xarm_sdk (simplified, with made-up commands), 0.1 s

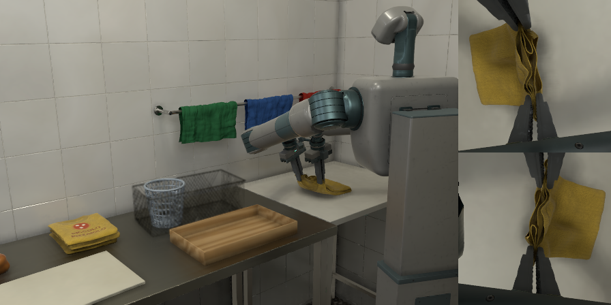R 615 28 89, 14 -17 -97, 41 -89 22, 6. L 740 82 72, 10 -32 -94, -40 86 -33, 8. Base. Camera -1235 810 710, 95 -18 -24, -20 -98 -2
right.set_servo_cartesian([615.0, 28.2, 88.7, 167.5, -3.1, 25.6])
right.set_gripper_position(41)
left.set_servo_cartesian([740.4, 82.1, 71.8, -160.6, -2.5, -156.0])
left.set_gripper_position(50)
base.move(0.0, 0.0, 0.0)

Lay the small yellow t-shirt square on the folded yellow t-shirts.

right.set_servo_cartesian([615.2, 28.0, 92.2, 169.3, -3.0, 25.5])
right.set_gripper_position(40)
left.set_servo_cartesian([742.0, 78.6, 85.8, -167.7, -2.7, -155.6])
left.set_gripper_position(47)
